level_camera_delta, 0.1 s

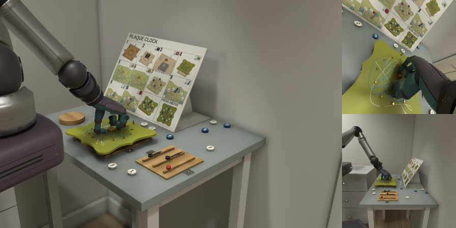R -176 475 1034, 0 100 0, 83 0 56, 22, tips 17 20 107, 17 72 108, 6 44 66, -10 42 58, -22 41 53. Base. Camera 507, 1 37 93, 100 -2 0

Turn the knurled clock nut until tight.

R500500500500484500503t500499499i500504499m500500506r500499506l501498505 B500500500
